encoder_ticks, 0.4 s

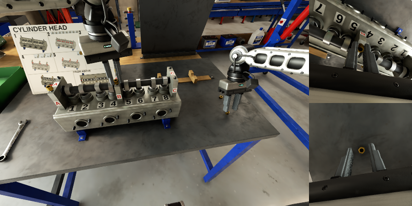R joints 90 58 -105 81 -81 94 -161, 418 -380 36, -34 -2 -94, -6 100 0, 32. L joints 111 20 -99 89 -71 90 -98, 449 52 207, 0 0 -100, -27 96 0, 12. Torso joints 378. Base. Head -9 46. Camera 120 -12 432, 68 -11 -72, -16 -99 0
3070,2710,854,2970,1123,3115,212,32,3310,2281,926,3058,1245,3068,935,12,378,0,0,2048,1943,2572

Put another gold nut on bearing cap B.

3050,2698,849,2972,1096,3097,154,32,3313,2278,929,3053,1247,3072,934,0,379,0,0,2048,1943,2572
